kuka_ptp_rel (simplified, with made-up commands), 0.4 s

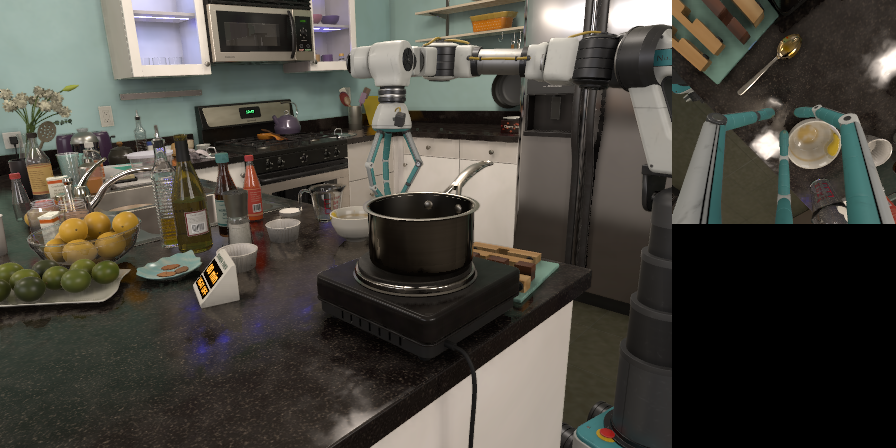R joints 102 67 -101 95 -86 85 -99, 524 -347 121, 7 3 -100, 60 -80 2, 35, tips 0 -23 200, 21 12 200, -21 12 200. Torso joints 407. Base. Camera 1134 529 371, -45 -85 -28, -87 48 -5

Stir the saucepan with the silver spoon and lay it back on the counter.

PTP_REL {A1 -2.43, A2 -1.99, A3 0.96, A4 -3.49, A5 7.11, A6 0.04, A7 5.12}
GRIP(13.5)
SET_thumb({thumb_x 0.0, thumb_y 12.3, thumb_z -3.7})
SET_index({index_x -13.7, index_y -8.1, index_z -4.6})
SET_middle({middle_x 14.4, middle_y -8.8, middle_z -4.6})
